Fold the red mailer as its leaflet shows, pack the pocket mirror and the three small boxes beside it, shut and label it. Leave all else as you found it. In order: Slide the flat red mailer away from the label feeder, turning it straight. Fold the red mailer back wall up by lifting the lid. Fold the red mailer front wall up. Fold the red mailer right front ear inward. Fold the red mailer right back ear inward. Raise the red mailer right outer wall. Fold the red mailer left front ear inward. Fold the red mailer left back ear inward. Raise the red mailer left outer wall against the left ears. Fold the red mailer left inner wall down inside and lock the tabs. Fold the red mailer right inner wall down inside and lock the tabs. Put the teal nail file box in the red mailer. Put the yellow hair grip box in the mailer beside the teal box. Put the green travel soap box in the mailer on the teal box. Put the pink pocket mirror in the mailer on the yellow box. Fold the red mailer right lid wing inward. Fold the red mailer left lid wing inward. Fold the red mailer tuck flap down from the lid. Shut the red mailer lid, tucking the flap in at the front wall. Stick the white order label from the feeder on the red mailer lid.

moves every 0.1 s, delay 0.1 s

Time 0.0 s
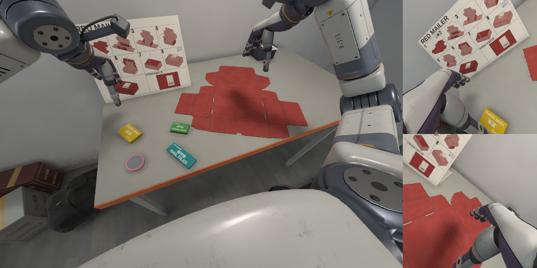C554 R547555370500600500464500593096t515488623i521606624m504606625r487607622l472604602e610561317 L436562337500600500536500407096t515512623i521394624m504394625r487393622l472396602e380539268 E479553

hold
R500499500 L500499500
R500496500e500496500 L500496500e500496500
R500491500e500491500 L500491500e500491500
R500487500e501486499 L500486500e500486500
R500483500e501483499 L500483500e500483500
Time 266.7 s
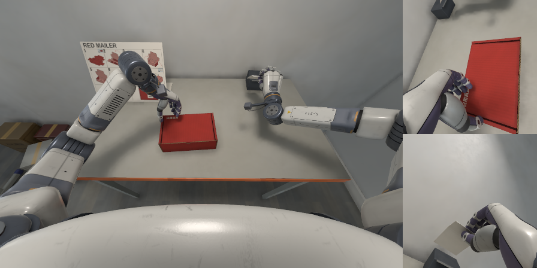C556 R572595395506541591502409541000t522545623i521557623m504564625r487565621l472567610e622559291 L467606343484596477431472433060t515491624i521416625m504415625r487415621l473414609e401593296 E500556

R454499466500497500500e490507510
R452500466500497500500e487508513
R453500465e483510516
R453500465500498500500e480511518
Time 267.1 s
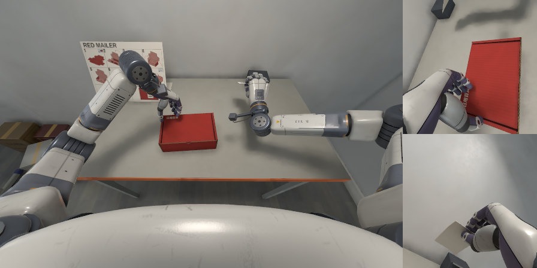C556 R550594378502541591501409541001t522545623i521557623m504564625r487565621l472567610e618561295 L467606344484596477431472433060t515491624i521416625m504415625r487415621l473414609e401593296 E500556

R453500465500497500500e477514518
R453500466500497500500e472514520
R453501465500497500500e468515521
R455501466e466519519
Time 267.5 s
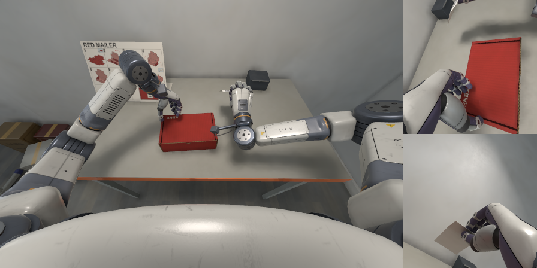C556 R531594364499541591500409541001t522545623i521557623m504564625r487565621l472567610e609567303 L467606344484596477431472433060t515491624i521416625m504415625r487415621l473414609e401593296 E500556

R456501467500498500500e468530512
R461502471500498500500e473539503
R467504475501498500500e477542496
R470505477501498500500e478541492
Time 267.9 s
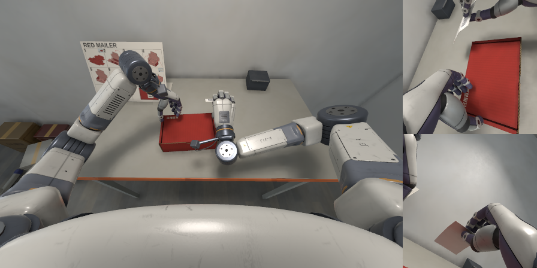C556 R513594351496541591498409541001t522545623i521557623m504564625r487565621l472567610e596578308 L467606344484596477431472433060t515491624i521416625m504415625r487415621l473414609e401593296 E500556

R470505478500498500500e477540490
R469506478500498500500e475541487
R470505478500498500500e474540485
R473504480e476534484
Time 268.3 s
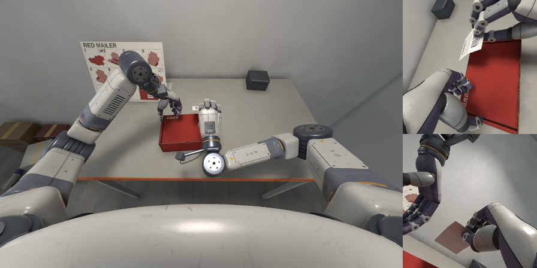C556 R501596341494541591497409541001t522545623i521557623m504564625r487565621l472567610e586595304 L467606344484596477431472433060t515491624i521416625m504415625r487415621l473414609e401593296 E500556

R477503483501498500500e479527486
R486502490e488516491
R495502496e496506496
hold
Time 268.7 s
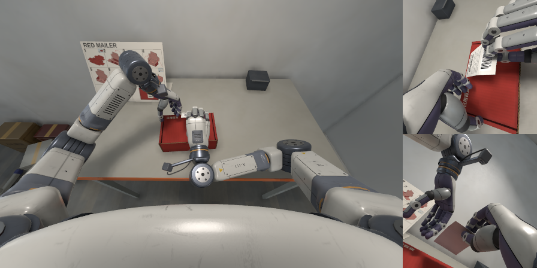C556 R492598335493541591496409541001t522545623i521557623m504564625r487565621l472567610e578606299 L467606344484596477431472433060t515491624i521416625m504415625r487415621l473414609e401593296 E500556

hold
hold
R500506501
R501513502
